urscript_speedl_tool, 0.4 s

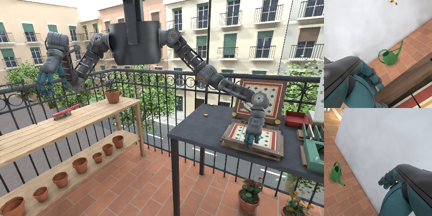R -461 158 693, 0 100 0, -8 0 -100, 96, tips 15 -12 123, 21 106 124, 4 106 125, -13 107 122. L 407 488 692, 0 100 -2, 55 1 83, 23, tips 16 -26 125, 24 -64 126, 6 -65 125, -10 -43 56. Base. Camera 533, -2 36 93, 100 6 0

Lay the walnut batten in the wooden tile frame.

speedl(in_tool([0.000, 0.000, 0.000, 0.00, 0.00, 0.00]), a=5) # right
rq_move(0) # right
set_thumb([0.000, 0.000, 0.000]) # right
set_index([0.000, 0.000, 0.000]) # right
set_middle([0.000, 0.000, 0.000]) # right
set_ring([0.000, 0.000, 0.000]) # right
speedl(in_tool([-0.001, 0.003, 0.007, 0.00, 0.00, 0.00]), a=5) # left
rq_move(232) # left
set_thumb([0.000, 0.000, 0.000]) # left
set_index([0.000, 0.000, 0.000]) # left
set_middle([0.000, 0.000, 0.000]) # left
set_ring([0.000, 0.000, 0.000]) # left
set_base([0.000, 0.000, 0.000])
